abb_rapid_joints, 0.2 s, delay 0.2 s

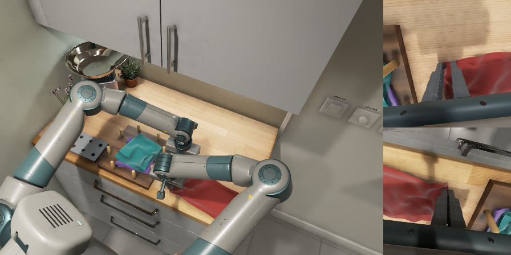R joints 113 26 -112 132 -94 70 -79, 475 -81 26, 20 1 -98, -7 100 0, 3. L joints 108 4 -111 89 -70 70 83, 578 -83 24, -1 -3 -100, 7 -100 3, 16. Torso joints 652. Base. Camera 17 -306 1092, 57 20 -79, 41 -91 6
T_ROB_R: MoveAbsJ [113.4,25.7,-112.2,131.5,-93.6,69.6,-79.2], vmax, fine, tool0;
T_ROB_R: g_MoveTo 2.6;
T_ROB_L: MoveAbsJ [108.1,3.8,-110.7,89.2,-70.2,70.0,82.7], vmax, fine, tool0;
T_ROB_L: g_MoveTo 15.9;
Set_torso [651.7];
Set_base [0.0,0.0,0.0];

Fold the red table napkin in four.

T_ROB_R: MoveAbsJ [113.1,25.4,-112.2,132.1,-94.7,69.5,-78.0], vmax, fine, tool0;
T_ROB_R: g_MoveTo 4.7;
T_ROB_L: MoveAbsJ [108.3,4.1,-111.0,90.6,-71.1,69.1,84.1], vmax, fine, tool0;
T_ROB_L: g_MoveTo 34.2;
Set_base [0.0,0.1,0.0];
